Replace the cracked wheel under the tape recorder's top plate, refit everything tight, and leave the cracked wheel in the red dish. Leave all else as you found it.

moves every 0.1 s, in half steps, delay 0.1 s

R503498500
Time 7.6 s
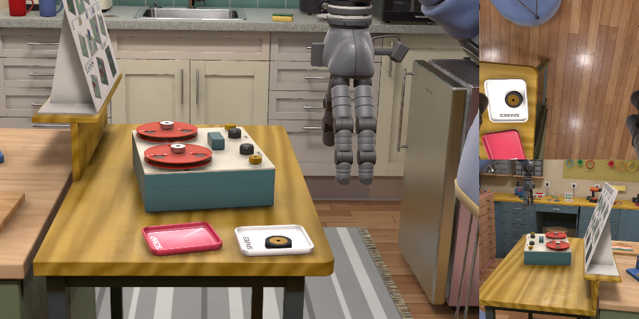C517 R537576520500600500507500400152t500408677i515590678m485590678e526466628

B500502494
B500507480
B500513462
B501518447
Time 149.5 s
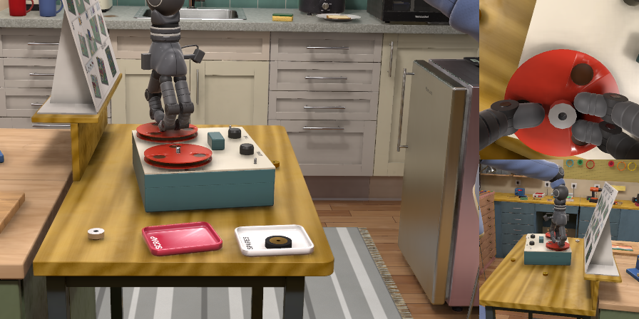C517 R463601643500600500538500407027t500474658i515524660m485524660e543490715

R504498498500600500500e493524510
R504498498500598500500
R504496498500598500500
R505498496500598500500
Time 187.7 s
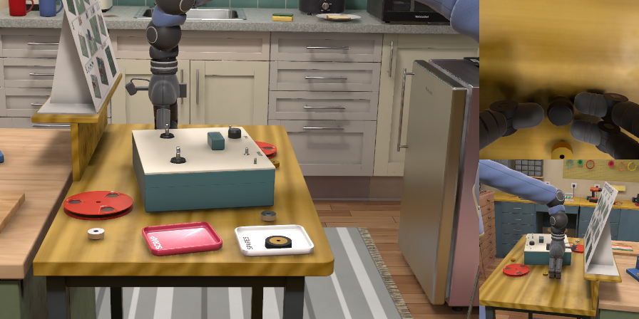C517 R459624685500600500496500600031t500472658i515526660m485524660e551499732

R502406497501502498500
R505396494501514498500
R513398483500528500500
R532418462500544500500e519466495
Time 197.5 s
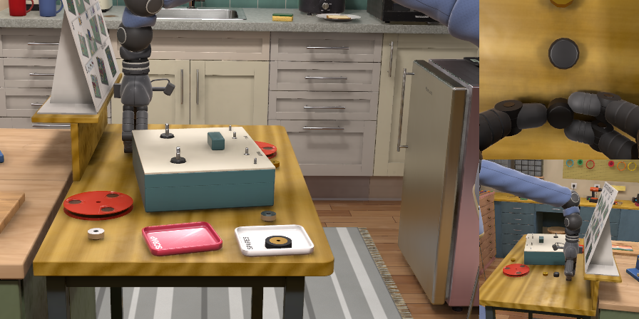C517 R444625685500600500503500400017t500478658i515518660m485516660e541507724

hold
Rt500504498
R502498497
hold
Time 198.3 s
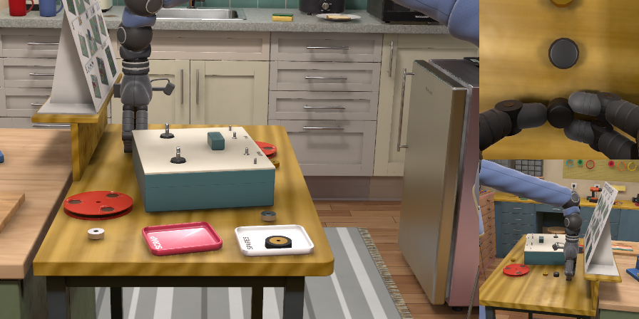C517 R444625685500600500503500400018t500477659i515519660m485516660e541507724

Rt500496500i500504500m500505500
R502496497t500493500i500507499m500510500
R502486497t500487501i500514500m500517500
R501464498t500489500i500511500
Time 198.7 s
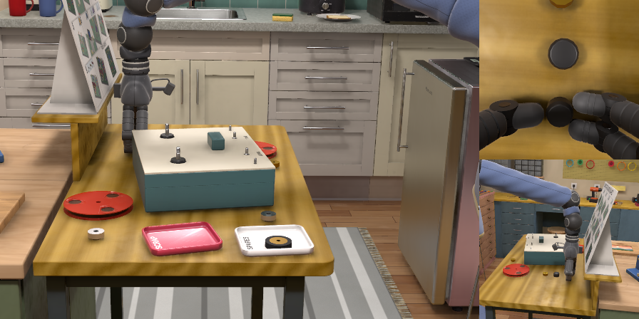C517 R444625685501600500504500400029t500472659i515524660m485523660e541507724

R501436498t500496500i500506500m500507500
R501408498t500501500m500501500
R504392495e513448483
R506386489t500502500m500499500e515440477
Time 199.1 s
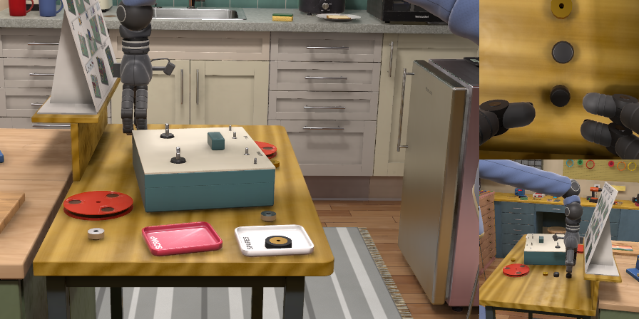C517 R444611685500600500504500400045t500465659i515532660m485533660e544501724

R517396475e519428469
R538420451500496500500e524432475
R558448428500480500500
R566476414500450500500
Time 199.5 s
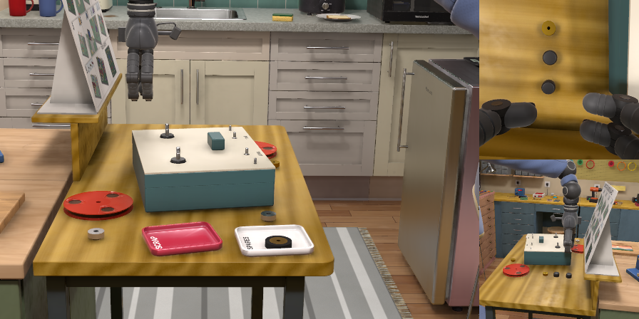C517 R449592678500600500506500400043t500466659i515532660m485533660e549486720

R569492410501428498500
R571500408501418498500e509470485
R572498406498416499500
R572498406498414499500e503486490
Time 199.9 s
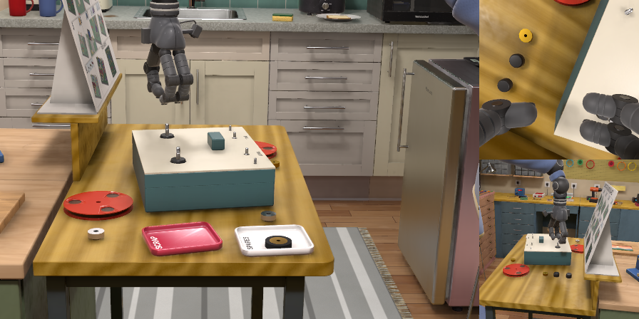C517 R463591659499600501554501416043t500467659i515532660m485532660e553478718

R571498408500414497500e501488486
R571498408500416497500e500482477
R569498410498418499500e501476473
R567498413498416499500e499476472
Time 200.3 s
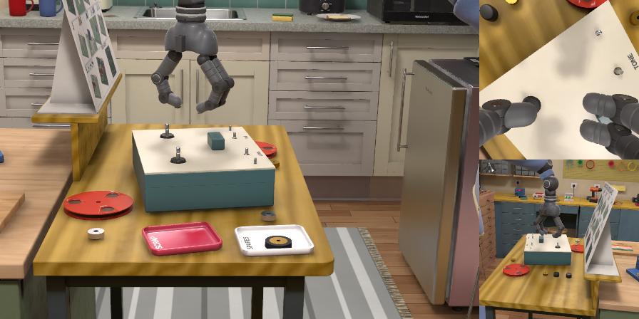C517 R478590641499600501593501463043t500467659i515532660m485532660e555473714

R560500422498420499500e498480470
R544502443498436499500e497486478
R529504462498454499500
R513502483
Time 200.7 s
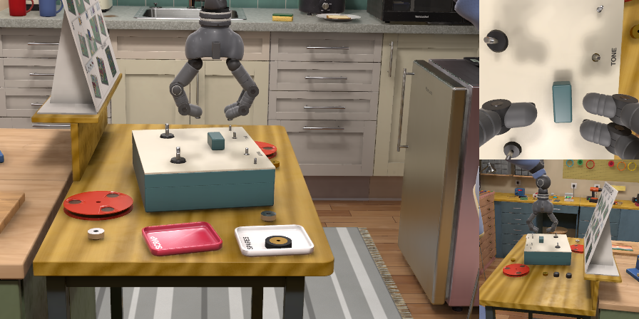C517 R489591627499600501599501514043t500467659i515532660m485532660e555467707

R505500494498494499500
hold
hold
R502518497t500502500
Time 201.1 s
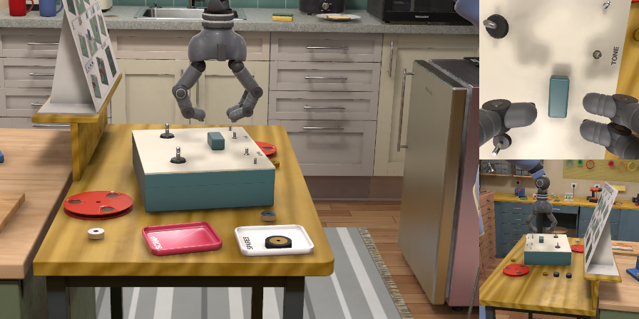C517 R490592626500600500598500520043t500467659i515532660m485532660e555467707

R504540495t500504499i500498500m500498500
R501552496t500502500i500499500m500499500
R500550497t500502499i500498499m500498499
R501540498t500499500i500499500m500499500e483522499
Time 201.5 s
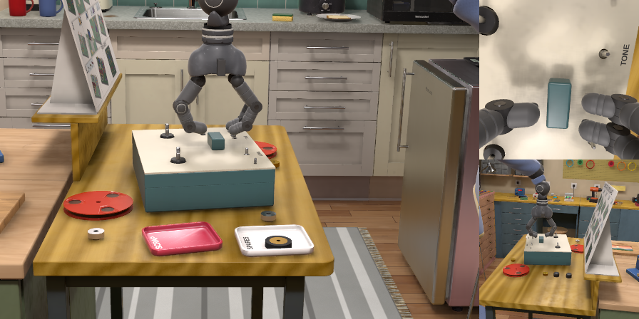C517 R490600625500600500598500520040t500469658i515531660m485531660e552471707

R504526498
R504510498500500500500
R502502497
hold
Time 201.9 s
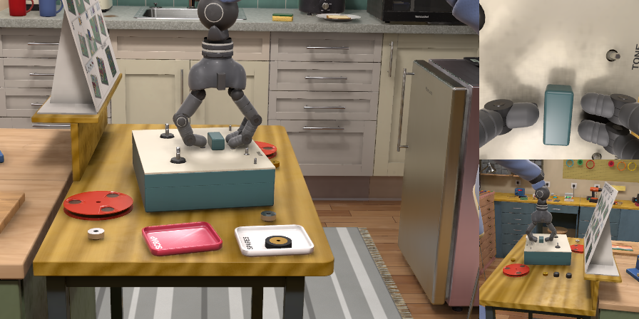C517 R490605625500600500598500520039t500469658i515530660m485531660e549474707

hold
Rt500504500i500496500m500496500
Rt500505500i500495500m500495500
hold
Rt500503500i500495500m500495500
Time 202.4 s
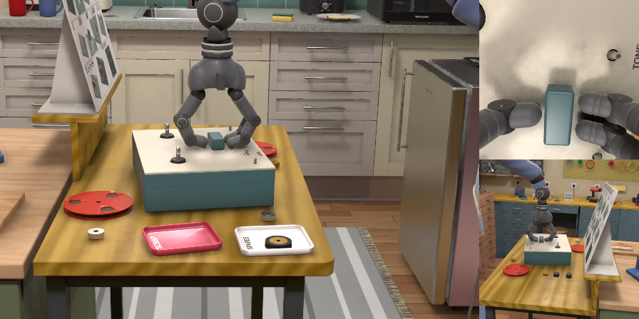C517 R490605625500600500598500520032t500472658i515527660m485527660e549474707

Ri500495500m500495500
Rt500502500m500495500
Rt500503500i500495500m500495500
Rt500504500i500495500m500495500
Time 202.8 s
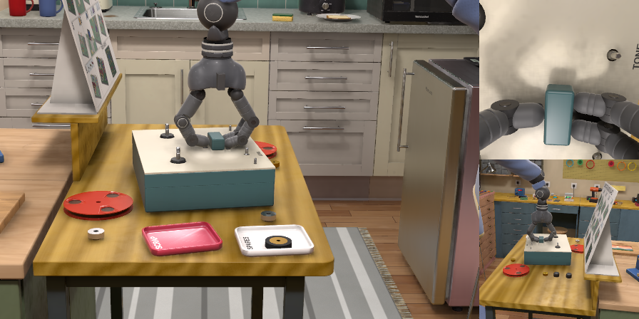C517 R490605625500600500598500520025t500474658i515522660m485522660e549474707

Rt500499500i500500501m500499500
Rt500504498i500497498m500496498
Rt500510495i500492496m500492496
Rt500514492i500489494m500488494
Rt500513493
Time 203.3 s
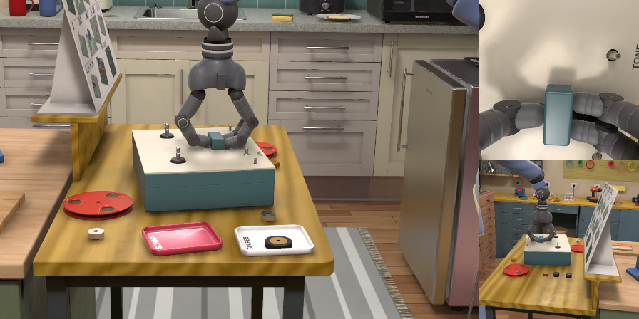C517 R490605625500600500598500520021t500477658i515520660m485520660e549474707

Rt500514493i500488494m500487494
Ri500488495
hold
Rm500488495
R501492498
R501472498
R503448500500502500500
R504428508500508500500
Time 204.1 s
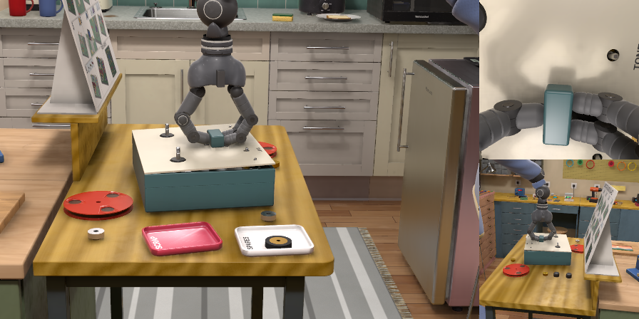C517 R490602625500600500598500520020t500477659i515519659m485519660e550474707

R503420522502516501500
R501442551502526501500e539482535
R501468571500536500500e538498552
R503490585500542500500e535514562
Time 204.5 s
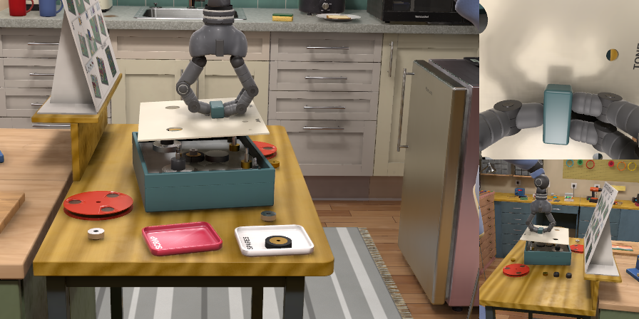C517 R490590633500600500600500506020t500477659i515519659m485519660e557468711

R501494587502542501500e535518560
R504496586502542501500e536518558
R504494584502542501500e536516555
R504494584502542501500e534518554
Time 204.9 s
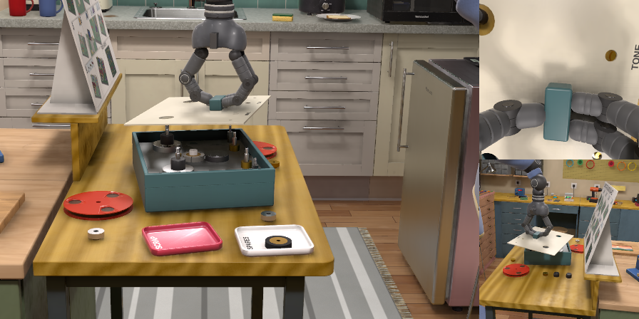C517 R490590652501600499597499475020t500477659i515519660m485519660e565471724

R501494584502540501500e534518551
R498494584502540501500e535518547
R495494585502542501500e531520542
R491494584502542501500e526522538
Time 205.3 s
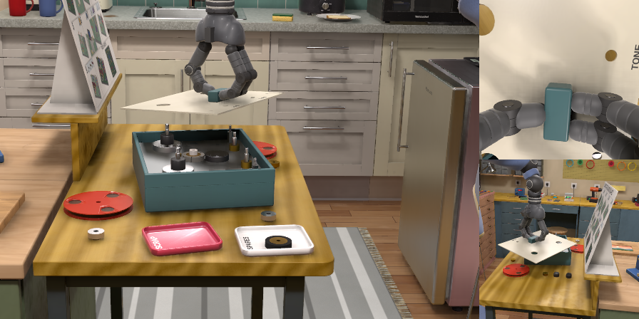C517 R490590670500600499585499447020t500477659i515519660m485519660e573474735

R484494583502542501500e520520533
R481496581503542500500e515520527
R478496581503542500500e510520523
R476494580502540501500e510520520
